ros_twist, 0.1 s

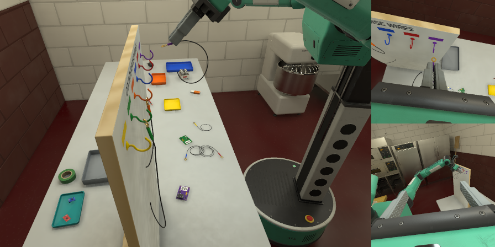R 348 -80 836, -1 100 -7, 100 1 -1, 110. L 597 582 583, 64 17 -75, 25 -97 0, 3. Base. Camera 498 1070 727, 13 -79 -59, -99 -16 -1

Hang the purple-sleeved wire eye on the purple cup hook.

right_twist: {linear: {x: 0.000, y: 0.000, z: 0.000}, angular: {x: 0.00, y: 0.00, z: 0.00}}
right_gripper: {position: 0.110}
left_twist: {linear: {x: 0.035, y: 0.011, z: 0.006}, angular: {x: 0.00, y: 0.00, z: 0.00}}
left_gripper: {position: 0.000}
cmd_vel: {linear: {x: 0.000, y: 0.000}, angular: {z: 0.00}}
